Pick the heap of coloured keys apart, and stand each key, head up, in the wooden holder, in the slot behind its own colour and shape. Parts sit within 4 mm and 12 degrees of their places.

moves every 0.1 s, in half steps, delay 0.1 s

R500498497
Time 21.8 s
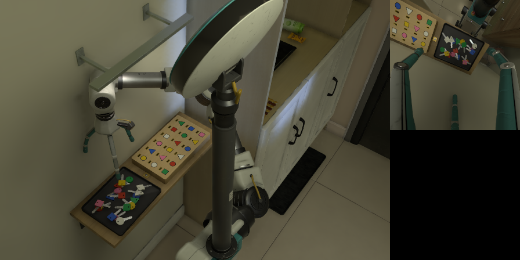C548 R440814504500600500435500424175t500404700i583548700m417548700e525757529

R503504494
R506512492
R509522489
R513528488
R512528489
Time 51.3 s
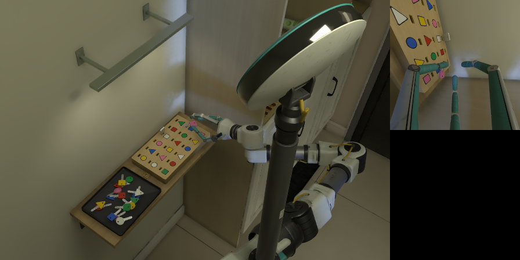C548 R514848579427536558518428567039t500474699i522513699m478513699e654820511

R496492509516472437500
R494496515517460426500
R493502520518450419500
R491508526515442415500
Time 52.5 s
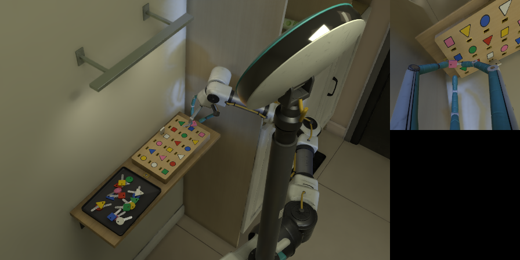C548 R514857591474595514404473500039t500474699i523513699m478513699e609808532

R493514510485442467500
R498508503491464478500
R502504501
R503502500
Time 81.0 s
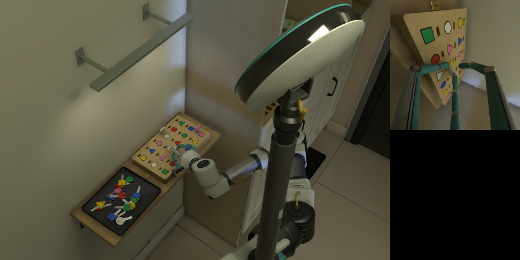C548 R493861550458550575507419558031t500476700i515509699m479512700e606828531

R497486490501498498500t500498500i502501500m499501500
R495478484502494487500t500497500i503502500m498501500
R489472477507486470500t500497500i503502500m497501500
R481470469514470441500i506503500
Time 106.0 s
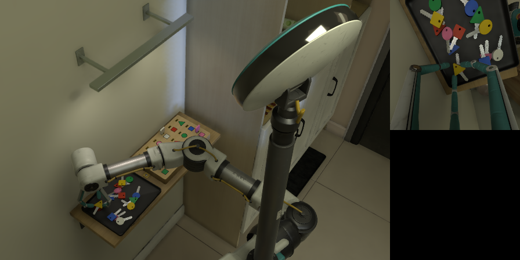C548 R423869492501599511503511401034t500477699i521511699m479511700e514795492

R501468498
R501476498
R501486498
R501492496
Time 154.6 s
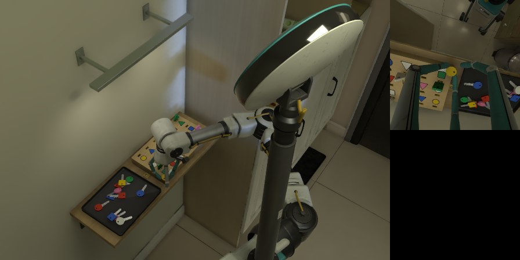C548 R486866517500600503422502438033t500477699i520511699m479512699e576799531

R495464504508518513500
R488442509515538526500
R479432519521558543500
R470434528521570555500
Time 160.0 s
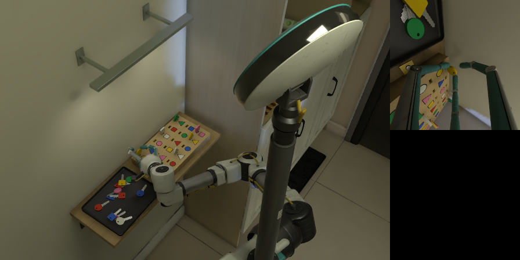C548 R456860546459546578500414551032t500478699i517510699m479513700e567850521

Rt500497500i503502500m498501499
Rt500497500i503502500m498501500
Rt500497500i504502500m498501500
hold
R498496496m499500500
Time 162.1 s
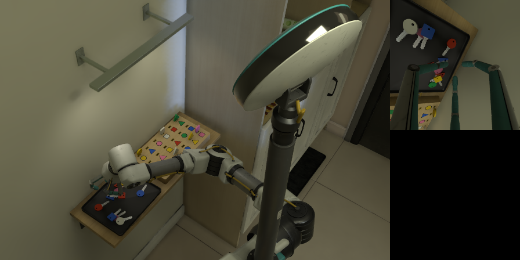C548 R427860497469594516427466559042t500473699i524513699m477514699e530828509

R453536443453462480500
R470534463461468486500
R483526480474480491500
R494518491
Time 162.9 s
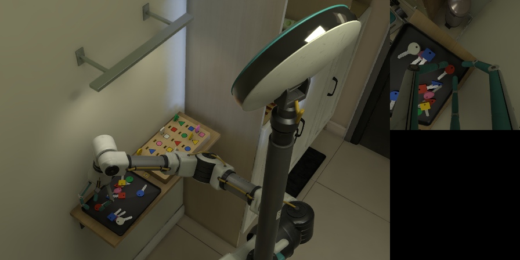C548 R421867487478597487414487549042t500473699i524513699m477514699e524828503

R500500497
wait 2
R501504498
R500512497
R500518497
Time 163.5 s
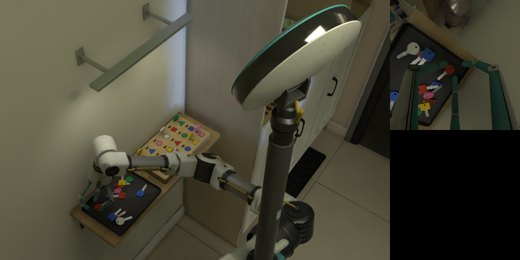C548 R421868487478597487414487549042t500473699i524513699m477514699e524829503

R500520497
R501516498500502500500
R501510498t500503500i498499500m502498500
R501504498t500508500i493497500m507496500
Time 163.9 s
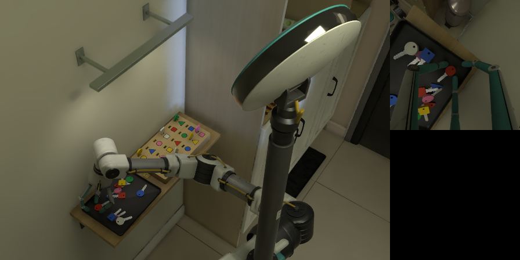C548 R421871487478597487414487550042t500473699i524513699m477514699e524830503

R502502497t500502500i499500500m501499500
Rt500501500i498499500m502499500
R501498498m501498499
R503496500t500503500i498498500m503498500
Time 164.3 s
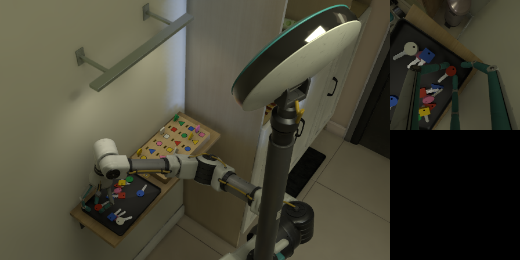C548 R421872487478597487414487550034t500477699i520512699m480512699e525831503

R506494502i498499500
R512494504
R515496506t500501499
R510496503504500495500t500499500i501500500m500500499
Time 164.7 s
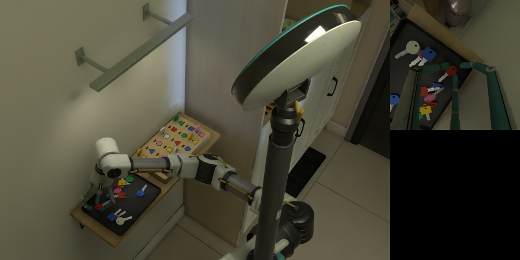C548 R422871488478597487414487550030t500479700i518511699m482512700e525831504

R502498497505500489500t500498500m498501500
R495498494510500483500t500497500i502501500m497502500
R490500490514500478500t500496500i503502500m497502500
R492500491515500476500t500495500i504503500m496502500e448440457
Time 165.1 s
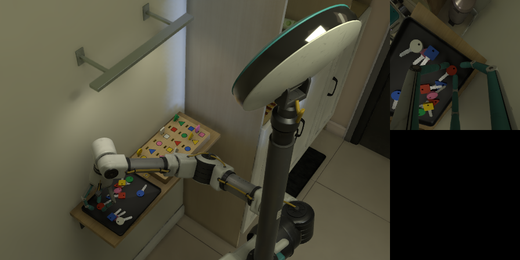C548 R423872489484598490414491550034t500476699i520511699m480513699e523829502

R493500492515500476500m497501500e456436458
Re470452473
Ri501500500
hold
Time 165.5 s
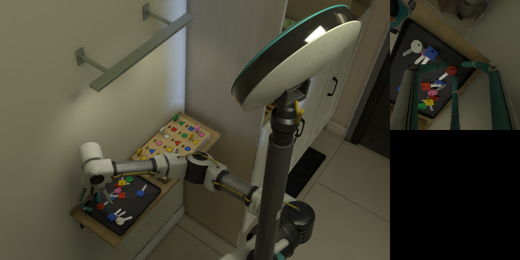C548 R423872488496600497413498549042t500472699i523514699m477514699e516820496

R501498498
hold
hold
R500502497
R498504496t500503500i498499500m502498500
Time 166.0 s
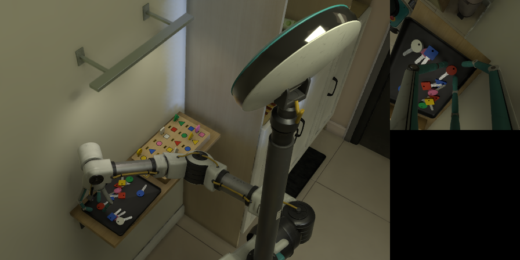C548 R423872489496600498413498549042t500472699i524513699m477514699e516819496

R501504496t500508500i493496500m507496500
Rt500501500i499500500m501499500
Rt500501500i498499500m502499500
Rt500502500i498499500m503497500
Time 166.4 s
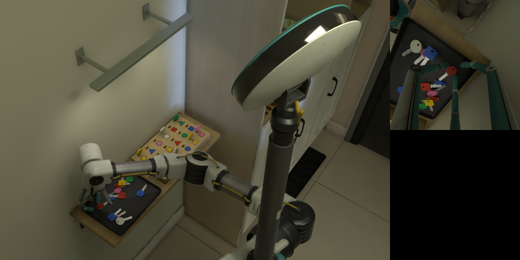C548 R423873488496600498413498549035t500476699i520512699m480512699e516819496

Rm503498500
R500498497
R500496497m502498499
R500492497
R500484497
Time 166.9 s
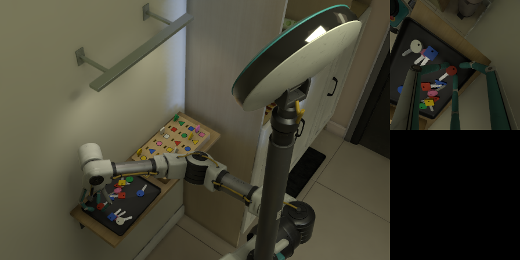C548 R423873489496600498413498549031t500477700i517510699m481512700e516819495

R501476498e499474502
R502468497e499460504
R501466498e494460501
R500470497
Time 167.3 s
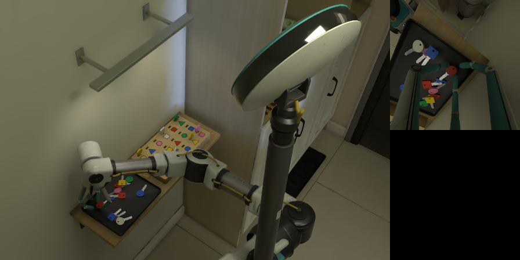C548 R423870489496600498413498549031t500477700i517510699m481512699e516816496

R500478497
R500484497
hold
hold
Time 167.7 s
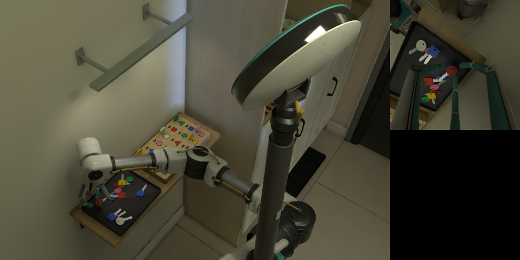C548 R423866489496600498413498549031t500477700i517510699m481512699e516812496

hold
hold
R516488502501492498500
R531476508501482498500
R561460518503466500500e546470556
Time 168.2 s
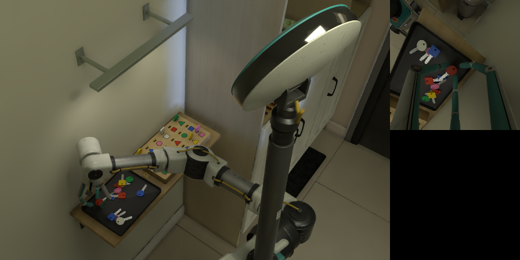C548 R423865489496600498412498548031t500477700i517510699m481512699e516812496

R589448528503456500500e574448579
R608444535503450500500e594434589
R620444536501452498500e600430583
R623450535501454496500e604444574
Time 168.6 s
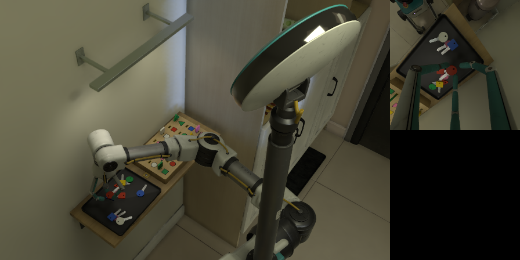C548 R435857493496600499404497528031t500477700i517510699m481512699e527805508

R622456537501454496500e604448564
R623462538501454496500e609454558
R624468541501454496500e613468553
R624480544501452496500e615490550
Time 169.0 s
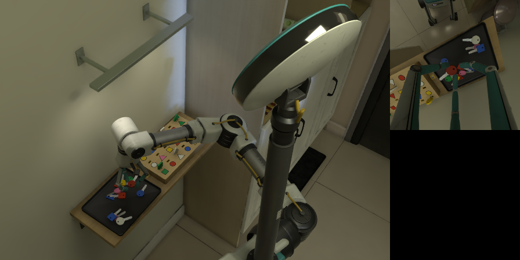C548 R456850500498600499400498500031t500477700i517510699m481512699e546795520

R621496549500450497500e613512546
R607524554500452497500e603526538
R591552555501458496500e591544532
R556580549502472497500e563550522
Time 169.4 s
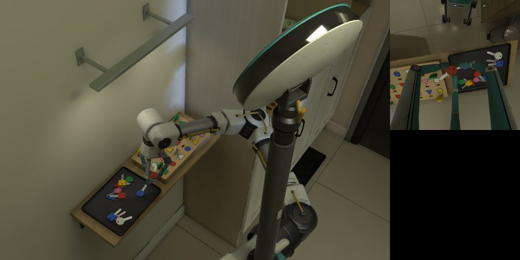C548 R477849509499600499404498472031t500477700i517510699m481512699e565795529

R524594538501484498500
R503578522501494498500
R496550509
R497522500
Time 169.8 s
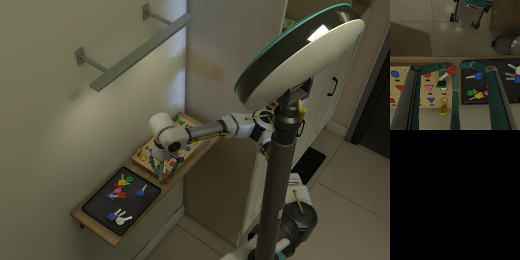C548 R484863516500600499408500460031t500477700i517510699m481512699e573804531

R498508496
hold
R500502497
hold
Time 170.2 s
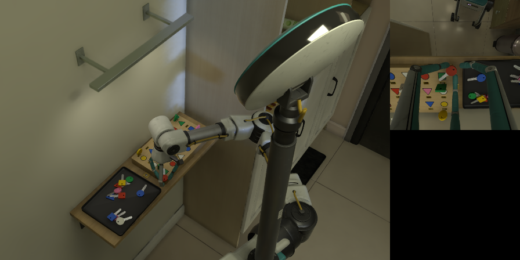C548 R484866517500600500408500460031t500477700i517510699m481512699e573805531

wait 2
R500494497
R501484498502502501500
R509454502504514508500
R515428506508532516500
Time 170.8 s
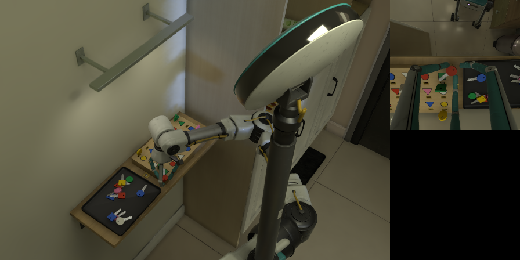C548 R484866517500600500408500460031t500477700i517510699m481512699e573805532

R521422515515562533500
R521436523519588549500
R519454531515604563500
R517466537510608574500
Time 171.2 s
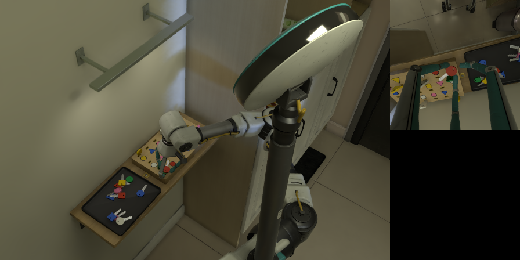C548 R486855520486598510402487489031t500477700i517510699m481512699e584802533

R515478543500608582500e623552498
R513484547492604588500e620566492
R509494549483596594500
R507500548477588599500
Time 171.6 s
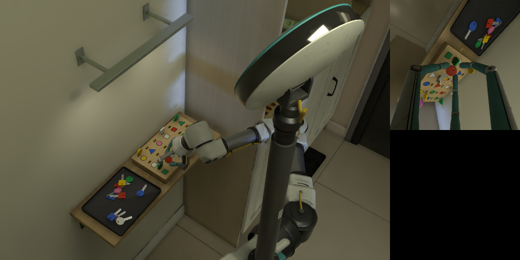C548 R486849529456584532429446545031t500477700i517510699m481512699e603809533

R507508545469580606500
R505512541466572611500
R504518532460562615500e589620446
R503522522460550612500e575618441
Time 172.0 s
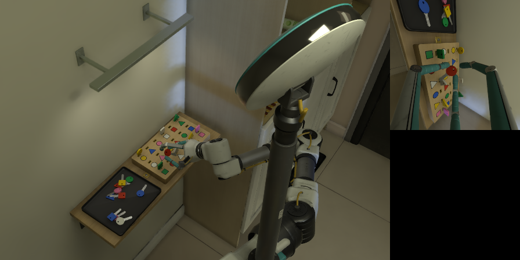C548 R486849539433557548498434575031t500477700i517510699m481512699e619827528

R503526512467534590500e556598447
R502526504478520561500e536572457
R500520500488510533500e522542474
R498512499
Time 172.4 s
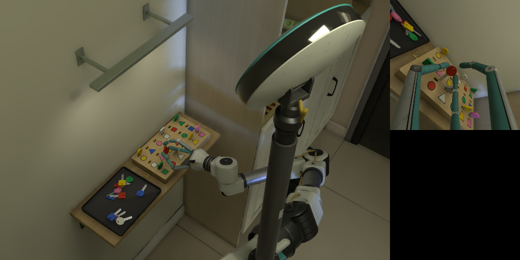C548 R486851543423528557546463581031t500477700i517510699m481512699e629844520

R498506499
hold
hold
hold
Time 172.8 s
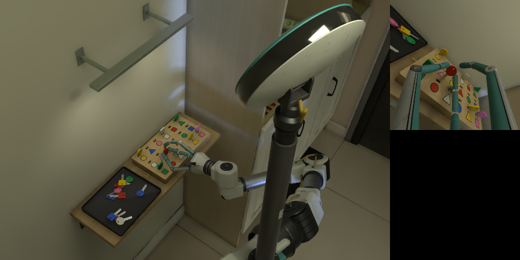C548 R486853543422524558550468581031t500477700i517510699m481512699e629847518

hold
R500502497503500500500t500503499i499499500m502496500
R499506494504502501500
R499510494i499499499m503496499
R499512494
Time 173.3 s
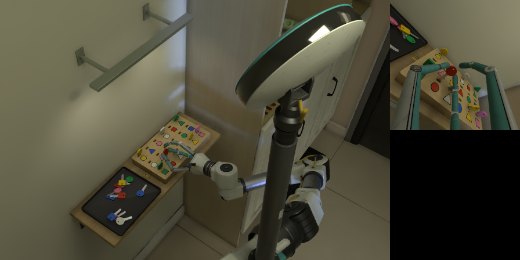C548 R486853543422523558550467580030t500478700i517509699m480512700e629847518

R501508496m503497499
R504504495502498501500
R509502492504496505500
R513502489505496506500
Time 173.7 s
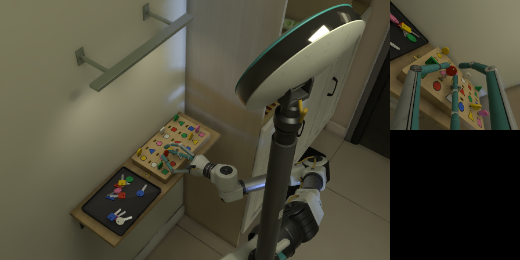C548 R486855543422522559550467580029t500477700i516509698m481512700e630849517

R513508489504496508500
R510512490505496506500
R506516492504498505500e521520478
R502518494e515522479
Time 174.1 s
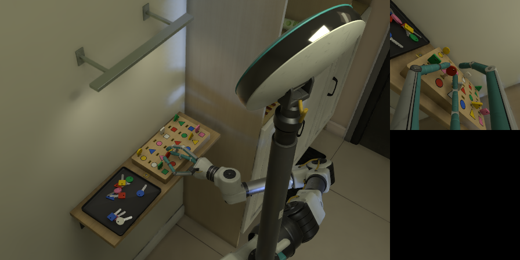C548 R488857541420517557550466580029t500477700i516509698m481512700e634849515

R500514497498498496500e510508490
R498506499493498490500
R498502499493498490500
hold
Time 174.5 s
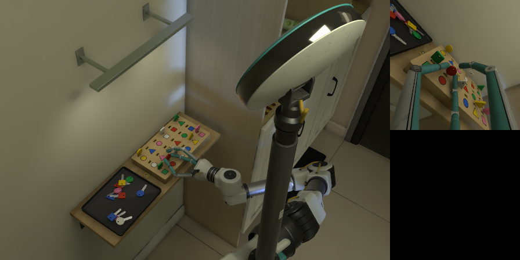C548 R488859541420520556548467581029t500477700i516509698m481512700e635852513

hold
hold
hold
R500496497t500501499m501498499
R501494496t500500501m500500501
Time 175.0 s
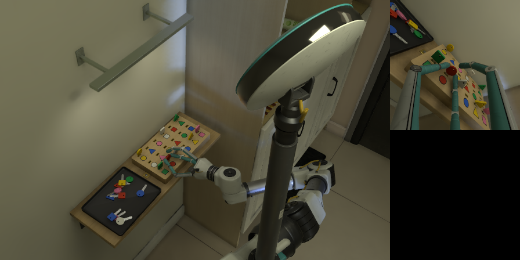C548 R488860541420523556547467582030t500477700i516509698m481512700e634851514

R501490496t500499500i501501500m499500500
R501484496t500498500i502501500m499501500
R501470496503498492500t500498499i503501500m498501499
R500460493509494482500t500497500i503502500m497502500
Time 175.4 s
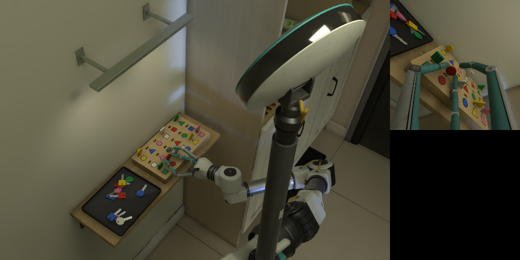C548 R488858541420523556547467582033t500475700i517510698m480513700e634850514

R492456484519484454500i505503501m497501500
R482462474529474427500
R468472456536462407500i503502501e416404570
R455484440538450401500e385400569
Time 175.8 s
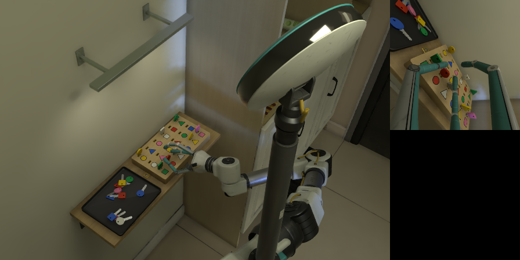C548 R487853539423538552527447580040t500473700i522513699m476514700e630842520

R444494427535440399500i501501500e364398564
R438500419531432401500e348398552
R433508416525426405500e341398537
R429514414521420411500e341402520
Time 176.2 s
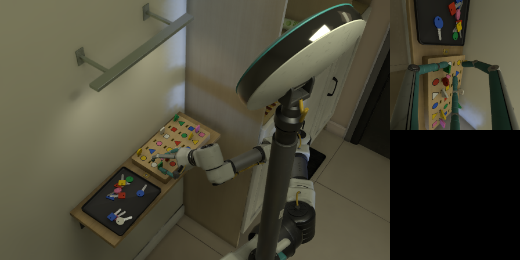C548 R478854527439569539466433566042t500473700i523514699m476514700e608826531

R428520415514414416500
R430524419506408420500
R434528427500404426500
R441530435491402431500
